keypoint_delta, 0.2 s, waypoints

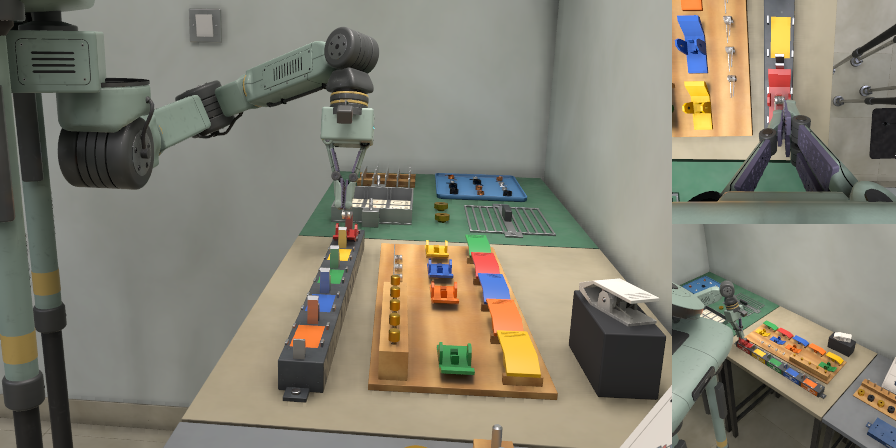R 17 258 1175, -4 95 -30, -99 -1 10, 1. Base. Camera 350, 0 25 97, 100 -1 0

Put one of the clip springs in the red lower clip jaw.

R499509500496500501505500500 B500500500
